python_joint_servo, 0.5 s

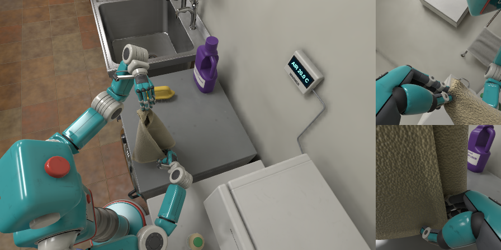R joints 77 11 -78 65 117 -52 1, 359 109 113, -57 45 -69, 62 78 0, 19, tips 10 16 82, 14 45 83, 3 45 83, -8 47 81, -18 58 72. L joints 93 34 -11 59 122 -107 -34, 336 161 399, -3 -69 -72, 3 72 -69, 0, tips 11 -26 83, 15 -35 83, 4 -33 84, -8 -28 80, -17 -30 72. Torso joints 370. Camera 301 -180 906, 23 43 -87, 94 -34 8
right.servo_j([1.347, 0.190, -1.370, 1.134, 2.042, -0.914, 0.009])
right.gripper.move(0.019)
right.move_thumb(0.010, 0.016, 0.082)
right.move_index(0.014, 0.045, 0.083)
right.move_middle(0.003, 0.045, 0.083)
right.move_ring(-0.008, 0.047, 0.081)
right.move_little(-0.018, 0.058, 0.072)
left.servo_j([1.624, 0.601, -0.200, 1.033, 2.127, -1.875, -0.593])
left.gripper.move(0.000)
left.move_thumb(0.011, -0.026, 0.083)
left.move_index(0.015, -0.035, 0.083)
left.move_middle(0.004, -0.033, 0.084)
left.move_ring(-0.008, -0.028, 0.080)
left.move_little(-0.017, -0.030, 0.072)
torso.move(0.370)

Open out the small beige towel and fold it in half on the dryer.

right.gripper.move(0.003)
right.move_thumb(0.010, 0.022, 0.082)
right.move_index(0.014, 0.034, 0.083)
right.move_middle(0.003, 0.035, 0.083)
right.move_ring(-0.008, 0.037, 0.080)
right.move_little(-0.018, 0.059, 0.072)
left.move_thumb(0.013, -0.054, 0.068)
left.move_index(0.013, -0.020, 0.076)
left.move_middle(0.003, -0.023, 0.078)
left.move_little(-0.018, -0.030, 0.072)
